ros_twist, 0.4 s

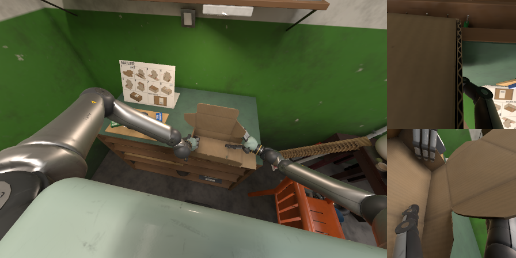R 573 -127 883, 46 88 -12, 44 -11 89, 126, tips 0 -76 145, 23 72 147, 0 74 147, -23 74 147. L 527 108 835, 68 -3 -73, 5 100 0, 5, tips 0 9 143, 23 -14 146, 0 -13 146, -23 -13 146. Base. Head 11 54. Camera 124 14 1532, 57 12 -81, 20 -98 0

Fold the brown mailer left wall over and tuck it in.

right_twist: {linear: {x: -0.001, y: -0.006, z: 0.000}, angular: {x: 0.00, y: 0.00, z: 0.00}}
right_gripper: {position: 0.126}
right_thumb: {thumb_x: 0.000, thumb_y: 0.000, thumb_z: 0.000}
right_index: {index_x: 0.000, index_y: 0.000, index_z: 0.000}
right_middle: {middle_x: 0.000, middle_y: 0.000, middle_z: 0.000}
right_ring: {ring_x: 0.000, ring_y: 0.000, ring_z: 0.000}
left_twist: {linear: {x: -0.001, y: -0.005, z: 0.001}, angular: {x: 0.01, y: 0.00, z: 0.00}}
left_gripper: {position: 0.000}
left_thumb: {thumb_x: 0.000, thumb_y: 0.000, thumb_z: 0.000}
left_index: {index_x: 0.000, index_y: 0.000, index_z: 0.000}
left_middle: {middle_x: 0.000, middle_y: 0.000, middle_z: 0.000}
left_ring: {ring_x: 0.000, ring_y: 0.000, ring_z: 0.000}
cmd_vel: {linear: {x: 0.000, y: 0.027}, angular: {z: -0.001}}
head: {pan: 0.00, tilt: 0.00}
